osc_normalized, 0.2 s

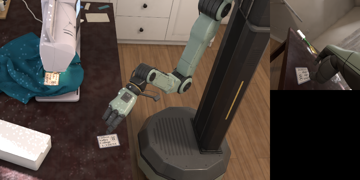R 525 399 69, 41 23 -88, 46 78 42, 17, tips 19 31 148, 20 81 150, 8 53 90, -13 49 80. Camera 656 1301 1166, -16 -71 -69, -99 11 12

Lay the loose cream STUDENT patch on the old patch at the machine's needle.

[0.013, 0.056, -0.064, 0.188, 0.051, 0.123, 0.70, 0.000, 0.000, 0.000, 0.000, 0.000, 0.000, 0.000, 0.000, 0.000, 0.000, 0.000, 0.000]
